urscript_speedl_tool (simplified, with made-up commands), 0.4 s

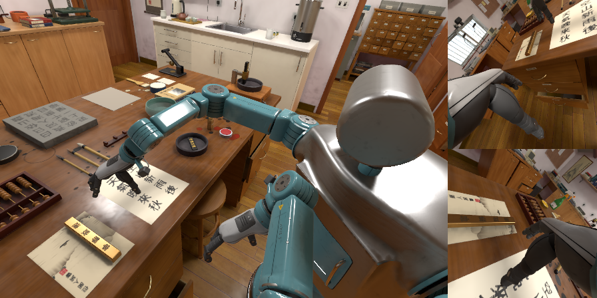R -276 529 435, -1 100 -1, -99 -1 -14, 96, tips 16 -12 123, 22 106 124, 4 106 126. L 65 515 271, 0 100 0, 96 0 29, 96, tips 15 12 123, 21 -106 124, 4 -106 125. Camera 607, 5 61 79, 100 -9 0

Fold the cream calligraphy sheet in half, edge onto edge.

right: speedl(in_tool([-0.087, -0.041, -0.001, 0.01, 0.00, 0.72]), a=5)
right: rq_move(0)
right: set_thumb([0.000, 0.000, 0.000])
right: set_index([0.000, 0.000, 0.000])
right: set_middle([0.000, 0.000, 0.000])
left: speedl(in_tool([0.000, 0.000, 0.000, 0.00, 0.00, 0.00]), a=5)
left: rq_move(0)
left: set_thumb([0.000, 0.000, 0.000])
left: set_index([0.000, 0.000, 0.000])
left: set_middle([0.000, 0.000, 0.000])
